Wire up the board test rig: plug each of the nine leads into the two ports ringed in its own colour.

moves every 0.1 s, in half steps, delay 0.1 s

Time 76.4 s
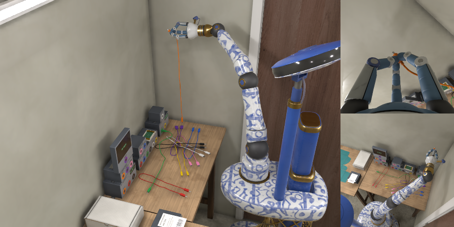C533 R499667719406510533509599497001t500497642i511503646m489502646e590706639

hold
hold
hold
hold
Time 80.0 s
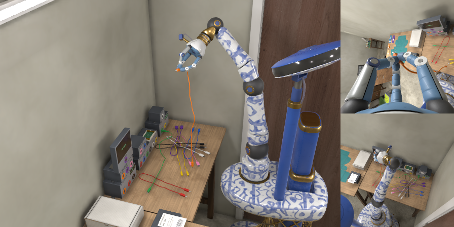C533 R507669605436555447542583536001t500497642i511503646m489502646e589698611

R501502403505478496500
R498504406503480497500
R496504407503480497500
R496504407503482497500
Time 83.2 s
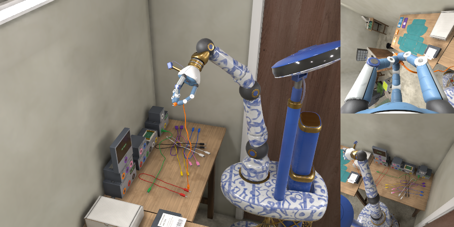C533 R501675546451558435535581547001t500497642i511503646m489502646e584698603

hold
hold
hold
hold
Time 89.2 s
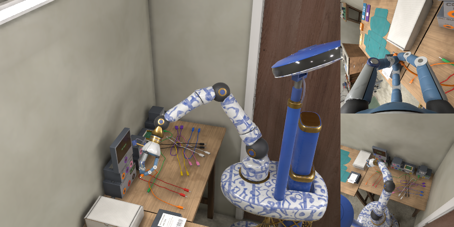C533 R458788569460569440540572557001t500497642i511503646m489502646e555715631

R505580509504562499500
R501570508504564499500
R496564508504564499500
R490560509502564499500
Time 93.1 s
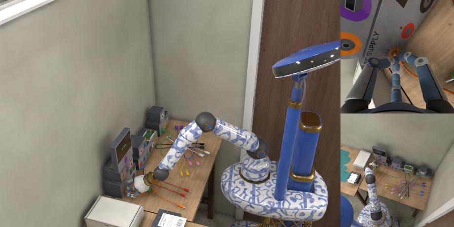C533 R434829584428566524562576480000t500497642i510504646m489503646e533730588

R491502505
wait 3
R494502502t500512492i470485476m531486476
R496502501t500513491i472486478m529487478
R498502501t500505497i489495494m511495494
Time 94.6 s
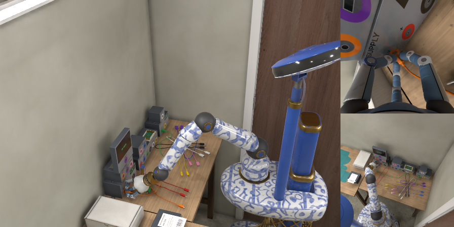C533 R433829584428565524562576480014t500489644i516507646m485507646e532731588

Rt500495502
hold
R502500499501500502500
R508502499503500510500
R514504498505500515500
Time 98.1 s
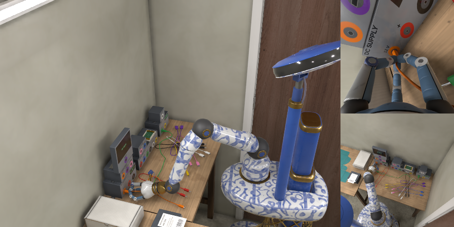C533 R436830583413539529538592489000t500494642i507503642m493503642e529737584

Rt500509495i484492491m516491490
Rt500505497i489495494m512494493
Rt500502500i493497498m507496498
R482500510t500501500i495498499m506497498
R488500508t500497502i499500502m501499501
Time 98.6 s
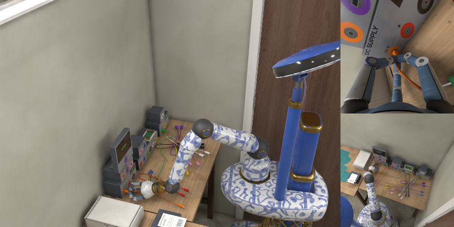C533 R436830583413539529538592488000t500493642i507503642m493504642e529737584

R492500507t500492503i504503504m496502503
R492498507t500491503i507504504m493504504
R495498506i507505504m493504504
R501500502i505503502m494503503
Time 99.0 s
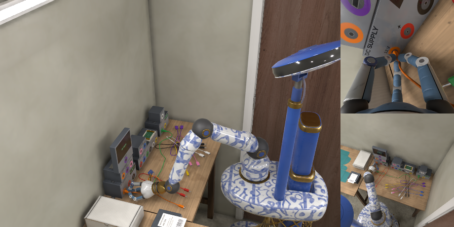C533 R436830583413539529537592488009t500487645i510506645m489506645e529737584

R508492498i502501501
R511480496
R519470494503498497500t500497500i502501499m498501499
R529466491510492493500m499501499
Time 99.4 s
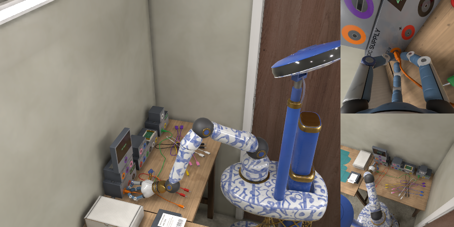C533 R437828583413539529537592488019t500484646i515508647m484509648e530735584

R536464487517482486500i502501500
R542464487524472476500
R544466486528464468500
R543470484529460466500
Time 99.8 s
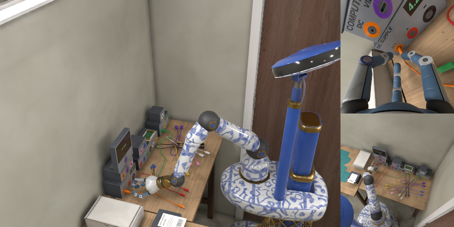C533 R444821581414545524547588504023t500481646i517509647m483510647e538725585

R543474484527458466500
R541476485525456467500
R540478487523454467500
R538484488519452469500e550470492
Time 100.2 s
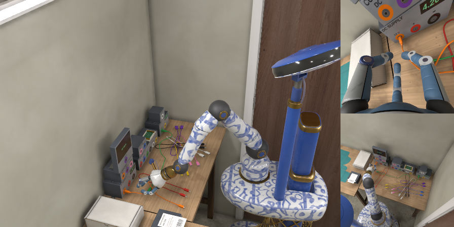C533 R453816577422561509560571536023t500481646i517509647m483510647e550714588

R536486489518450469500e545476484
R537486490514450470500
R536488493510448474500
R536492495509446474500
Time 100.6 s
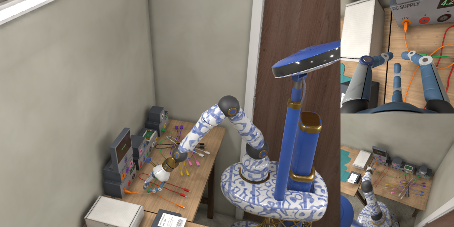C533 R462813574436577493555552565023t500481646i517509647m483510647e559708586

R536492495507446475500
R536494495503444476500
R534496495500444479500
R530498497498442480500
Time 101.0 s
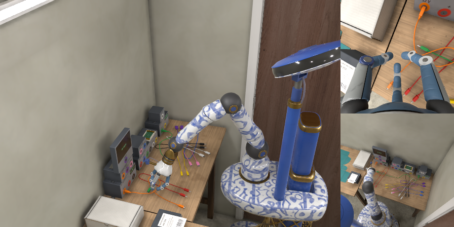C533 R470812572457587476534540585023t500481646i517509647m483510647e561707590

R530498497496442482500
R529502497495442483500
R527502498491442484500e460524513
R525504500488442483500
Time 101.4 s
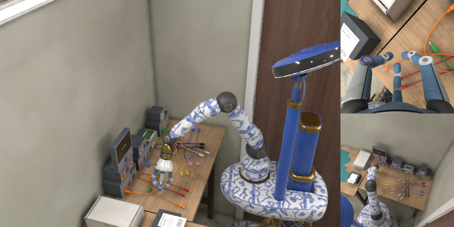C533 R478811571481591462502539592023t500481646i517509647m483510647e556709595

R525506500488442483500
R526508502487444485500
R525510500485444486500
R523512501484444484500
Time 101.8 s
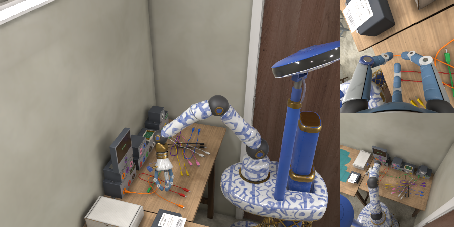C533 R484812570509588453470548583023t500481646i517509647m483510647e547715598

R521514502484446482500
R521518500483446480500
R520520498485448480500
R516522497486456481500
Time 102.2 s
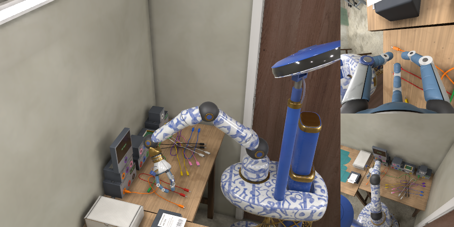C533 R489815571539579453448561559023t500481646i517509647m483510647e535725600

R514522498488466483500
R512524498489474487500
R511522496493482490500
R509520495
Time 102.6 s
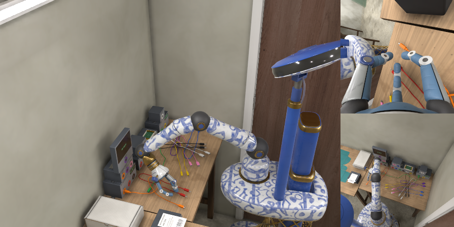C533 R493819570560569459443572538023t500481646i517509647m483510647e527737599

R505514496499498498500
R502508499
R500504500
hold
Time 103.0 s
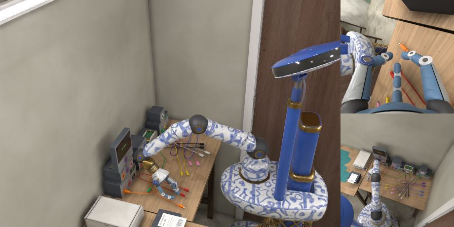C533 R494822570563567461443574535023t500481646i517509647m483510647e525740599

hold
R508514487502500499500
R519528473502498499500
R523538466
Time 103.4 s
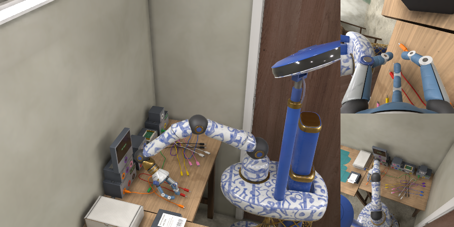C533 R495824569563567461443574535023t500481646i517509647m483510647e525741598

R521536468500498500500
R515530481
R509524489
R505518496
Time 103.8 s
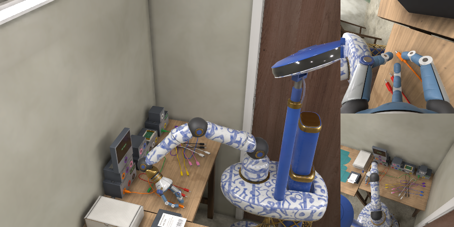C533 R499831563564567462443574535023t500481646i517509647m483510647e524742595

R502512499
R501506502
hold
Ri500503500m500502501
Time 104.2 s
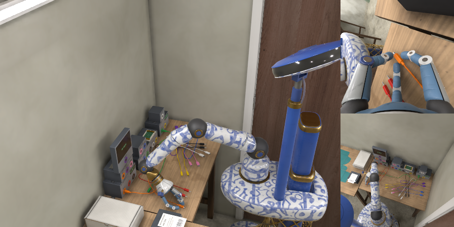C533 R499833562564567462443574535022t500481646i517508646m483508646e524743595

Rm500503501
Rt500502500i497502500m502502501
R500504500t500504501i496500501m504500501
R500506500
Rt500505500i496500500m504500500
R502506499t500506499i495500500m505500500
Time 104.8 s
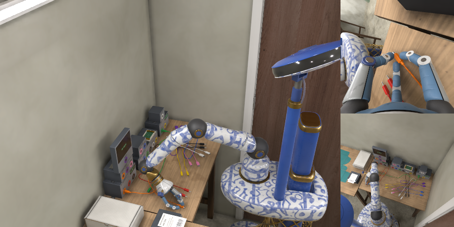C533 R499834562564567462443574535017t500483647i515506646m485506646e524744595

R502506499t500506499i495500500
R502506499t500505500i500503501m500503501
Rt500504500
R502506499t500502499i495501499m505501499
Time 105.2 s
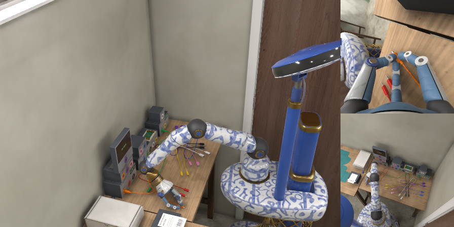C533 R499834562564567462443574535007t500490647i512503646m488503646e523744595

Rt500507495i487497494m512497494
Rt500513492i480493489m519493489
Rt500515491i479493487m521493487
Rt500514492i480493488m520493488
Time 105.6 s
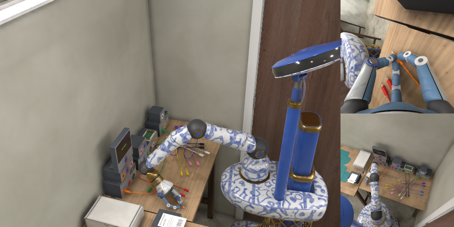C533 R499835562564567462443574534004t500492645i511502645m489502645e523744595

R500496500
R500488500
R499480503t500511494i480493488m520493488
R495474504
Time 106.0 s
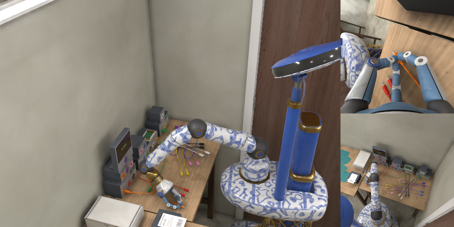C533 R499833562564567462443574535002t500495644i511502646m490502645e524744595

R493470504t500508495i479492487m521492487
R493470504
R495474504
R496482501
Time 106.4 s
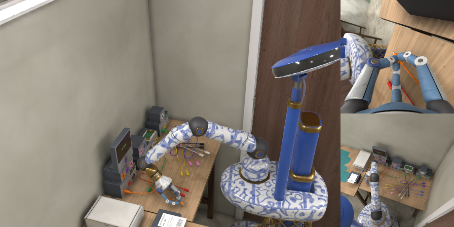C533 R498827563564567462443574535002t500495644i511502646m490503645e525741595

R498490501
Rt500508496i478493487m522493487
hold
hold
R501482497500502500500
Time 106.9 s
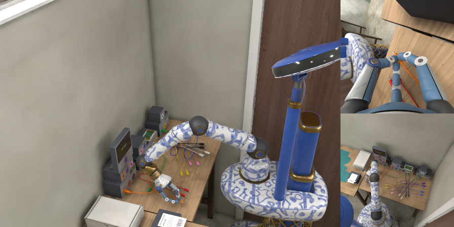C533 R498826563564567462443574535002t500495644i511503646m490503646e525740596

R503460495497506499500
R505434488497514499500t500507496i477492486m523492486
R507416483496522499500
R510396478496528499500
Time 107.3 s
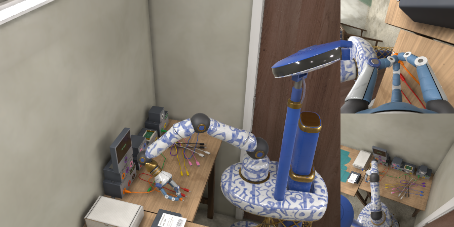C533 R498818562562566458445575537002t500496644i511503646m490503646e528735597

R509384476494532500500
R507378475494538500500
R502378474494544500500t500506496i477493485m523493485
R493390479494552500500
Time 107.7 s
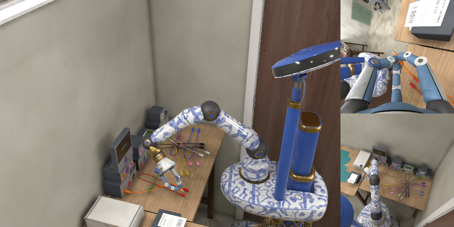C533 R499795556550565443454576546002t500496644i511503646m490503646e541720599

R484406482496558499500
R475426487496560499500t500506497i477494486m523494486
R470442491498562501500
R465460496498562501500
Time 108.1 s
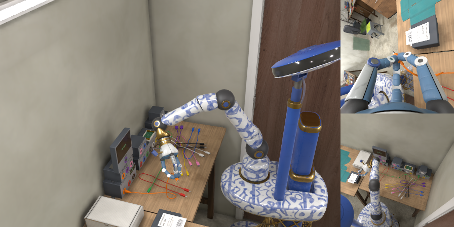C533 R495775552523563426475577558002t500495644i511503646m490503646e557708601

R461468498500562500500
R460478500499562498500
R461486502499562498500t500505497
R461492504500564500500
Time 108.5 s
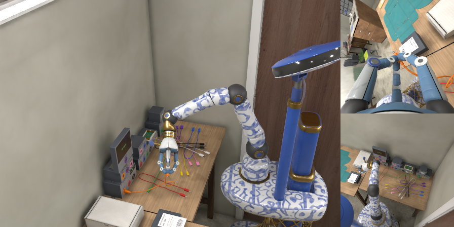C533 R487768551489563423502578563002t500495644i511503646m490503646e570702601

R461498508500564500500i476495485m523495485
R461506510500562500500
R462512512500562500500m524495485
R462518514500562500500
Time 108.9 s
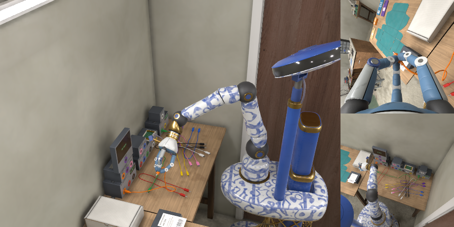C533 R477767553457562434530578555002t500495644i511503646m490503646e580699600

R462526520498564501500t500504498
R464536524499564503500
R464542526501562502500
R464550530501562502500
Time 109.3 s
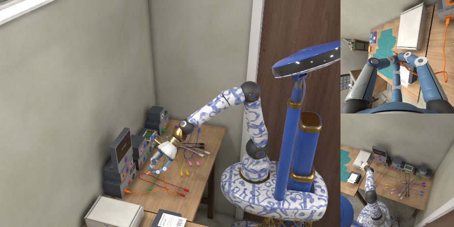C533 R469772558432561458550579535002t500495644i511503646m490504646e583698598

R460556534499564503500e452512488
R460564538498564501500
R456568541498562501500t500503499
R450574547500558500500
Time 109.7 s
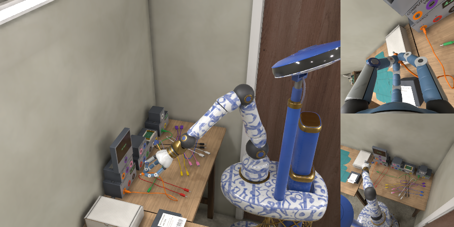C533 R460783567420559491559580508002t500495644i511503646m490504646e574701595

R444580554500554500500
R443574552499540498500i475494484
R447562546499526496500
R455546537499514498500
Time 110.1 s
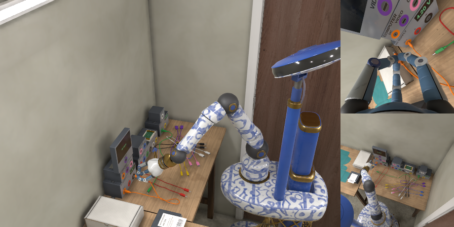C533 R450798578423560520558580485002t500495644i511503646m490504646e556709591

R462534525497508499500m525495484
R471520513500504500500
R480510509
R489504506t500503499
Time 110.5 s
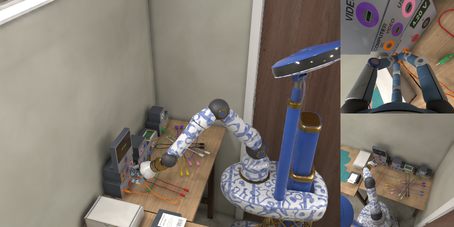C533 R442805584425561525558579479002t500495644i511503646m490504646e547715590

R495502504
Ri475495484
hold
hold
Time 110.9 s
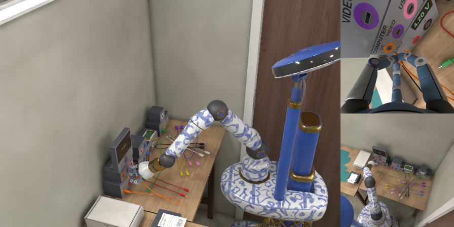C533 R440806585425561526558579480002t500495645i511503646m490504646e546716590

R498498501
R494496502497500499500
R492496502
R490496503499500498500t500502499
R490496503
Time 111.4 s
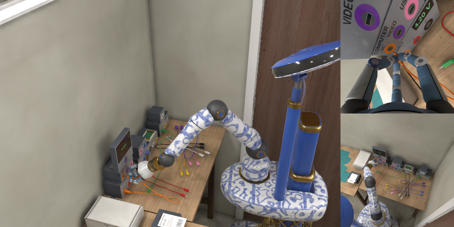C533 R439806585425562525558579479002t500495644i511504646m490504646e546716591

R492498502
R492498502
R492500502
R490500503
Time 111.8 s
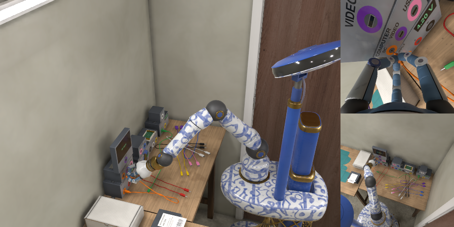C533 R438805586426562525559578479002t500495644i511504646m490504646e545717591

R490500503
R492500502i474495483
R490500503m526495484
R491500505
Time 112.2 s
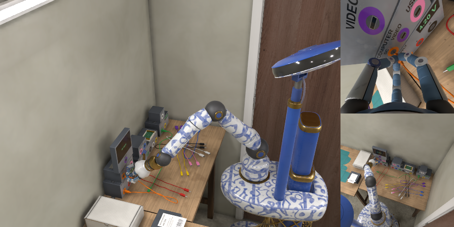C533 R436805586426562525559578479002t500495644i510504646m490504646e544718591

R493500504
hold
R493502504
R491502505
hold
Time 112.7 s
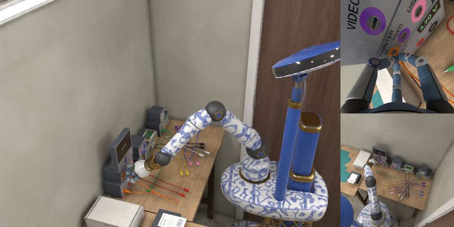C533 R436805586426562525559578479002t500496644i511505646m490505646e544718592

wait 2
R491502505
hold
R495502504
R495504504
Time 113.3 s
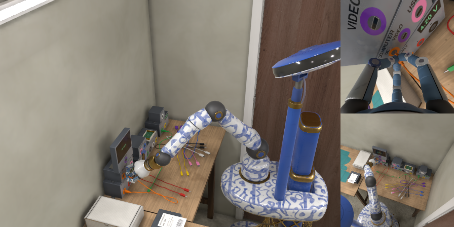C533 R435805586426562525559578479002t500496644i511505645m490505646e544718592

R495504504
R496500501
R499498503
hold
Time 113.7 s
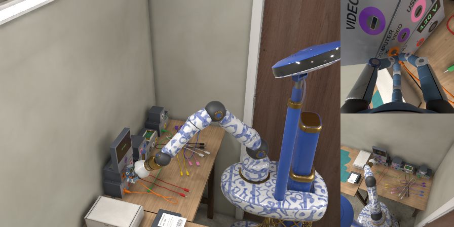C533 R436805586426562525559578479002t500496644i511505645m490505646e544718591

R501500504
hold
R497500503
hold
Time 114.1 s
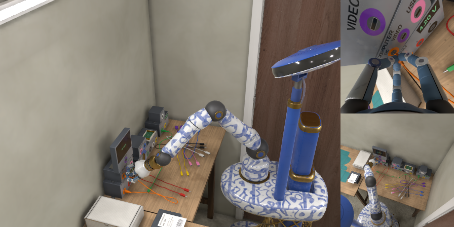C533 R436805587426562525559578479002t500496644i511505646m490505646e544718592

R496500501
R495500504m525493483
hold
R496500501
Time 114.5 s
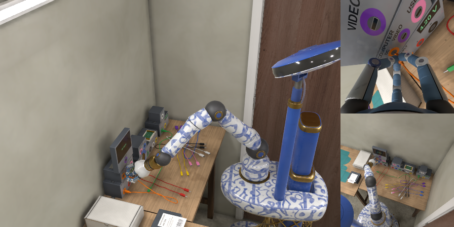C533 R436805587426562525559578479002t500496644i511505645m490505646e544718592

R500504500
R499504503
R499504503
R499502498
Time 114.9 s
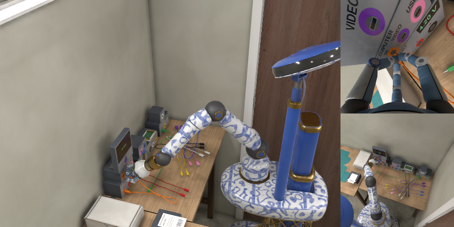C533 R436805587426562525559578479002t500496644i511505645m490505645e544718592

R497502497
R496500499
hold
hold
